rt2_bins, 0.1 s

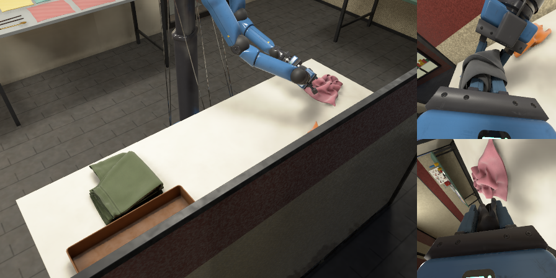R 637 -62 158, 27 78 -56, -43 -43 -80, 42. L 603 -58 174, 86 -45 -23, -48 -60 -64, 16. Base. Camera 699 -1733 1246, -26 67 -69, 93 36 0

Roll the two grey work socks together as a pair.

0 128 128 128 128 128 128 146 128 128 128 128 128 128 209 128 128 128
